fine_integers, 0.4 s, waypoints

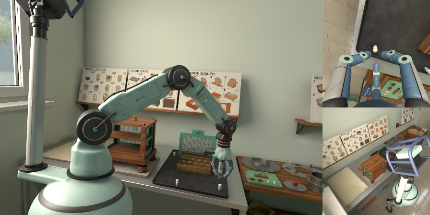R 342 -482 82, 0 0 -100, 98 -17 0, 28, tips 0 -22 147, 19 11 147, -19 11 147. Base. Camera -622 -408 533, 96 25 -14, 26 -96 5
34151,-48182,8167,-24048,-20155,38,2777,0,-2204,14679,1884,1131,14652,-1857,1110,14663,0,0,0

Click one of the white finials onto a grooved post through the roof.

33829,-48266,3391,-24137,-20054,42,2849,0,-2227,14687,1887,1139,14659,-1953,1175,14654,-1,-6,0
